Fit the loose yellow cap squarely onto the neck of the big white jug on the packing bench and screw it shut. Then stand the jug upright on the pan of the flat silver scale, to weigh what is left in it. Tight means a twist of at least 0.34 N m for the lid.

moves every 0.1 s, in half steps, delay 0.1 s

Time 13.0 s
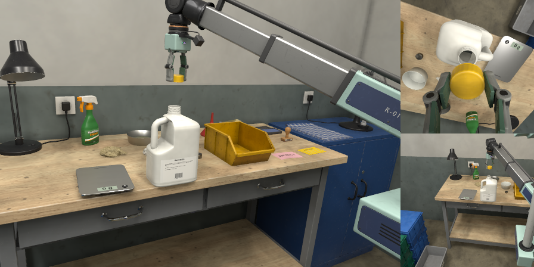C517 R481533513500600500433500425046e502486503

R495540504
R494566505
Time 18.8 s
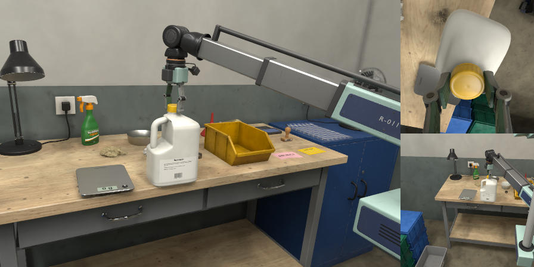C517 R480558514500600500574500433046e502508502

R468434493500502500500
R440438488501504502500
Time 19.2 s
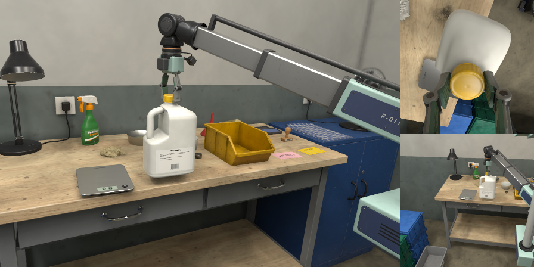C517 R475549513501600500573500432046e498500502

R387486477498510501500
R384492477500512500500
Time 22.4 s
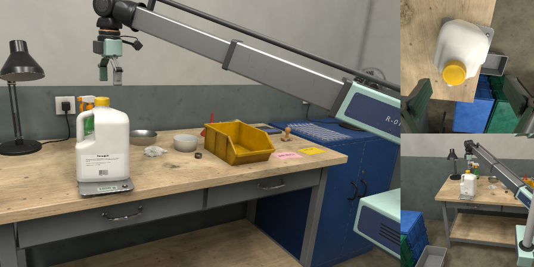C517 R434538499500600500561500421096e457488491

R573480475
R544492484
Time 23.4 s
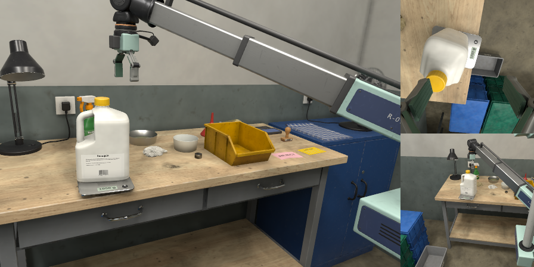C517 R444535495500600500561500421096e466487487

hold
hold
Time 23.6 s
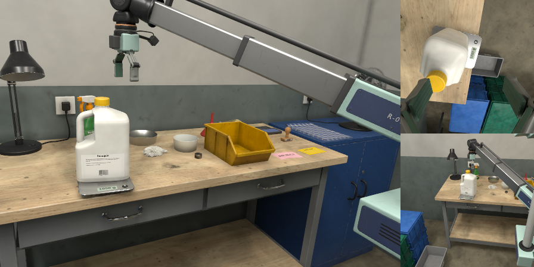C517 R444535495500600500561500421096e466487487

done
